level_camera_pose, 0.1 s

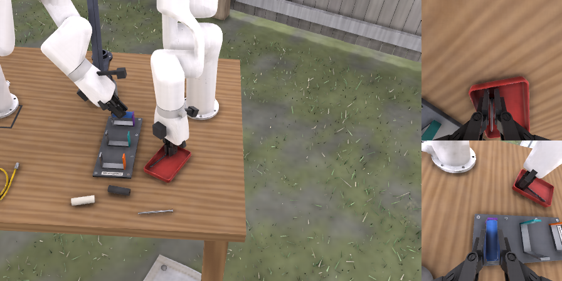R -238 924 1028, 64 75 -15, -2 -17 -98, 19. L -68 965 911, 0 100 0, 76 0 -65, 8. Camera 1816, 4 71 70, 100 -5 0
R441731507564575485498483402019 L483741478500600500576500435008

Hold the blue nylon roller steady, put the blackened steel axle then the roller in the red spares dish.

R441731507564575485498483402000 L483741478500600500576500435000
